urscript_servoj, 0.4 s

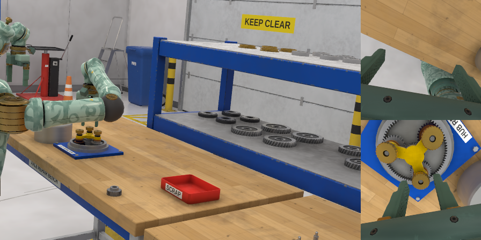R joints 109 28 -72 96 -139 140 152, 535 -121 101, -1 0 -100, -68 74 1, 40. L joints 148 56 -107 94 164 -135 88, 511 338 198, 0 1 -100, 0 -100 -1, 110. Torso joints 176. Base. Camera -782 -1636 537, 76 62 -19, 64 -76 9
servoj([1.9071, 0.4919, -1.2557, 1.6707, -2.4286, 2.4455, 2.6540]) # right
rq_move(161) # right
servoj([2.5815, 0.9708, -1.8714, 1.6352, 2.8625, -2.3528, 1.5381]) # left
rq_move(0) # left
set_torso([0.176])
set_base([0.000, 0.000, 0.0000])

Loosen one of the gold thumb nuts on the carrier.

servoj([1.8676, 0.4936, -1.2515, 1.6838, -2.4451, 2.4188, 2.6803]) # right
set_base([0.000, 0.000, 0.0006])
